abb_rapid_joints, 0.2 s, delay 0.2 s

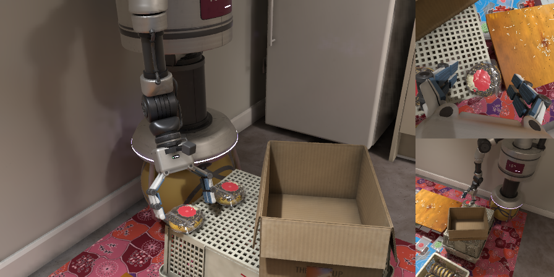R joints 61 113 70 148 31 -3, 304 -351 376, 44 -22 -87, -46 -89 0, 116. Torso joints 13. Camera 839 -928 964, -55 70 -45, 80 60 -4
MoveAbsJ [61.2,112.5,69.9,148.2,31.5,-2.6], vmax, fine, tool0;
g_MoveTo 115.8;
Set_torso [13.4];

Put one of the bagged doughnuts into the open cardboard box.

MoveAbsJ [61.1,113.2,68.8,147.8,31.1,-2.2], vmax, fine, tool0;
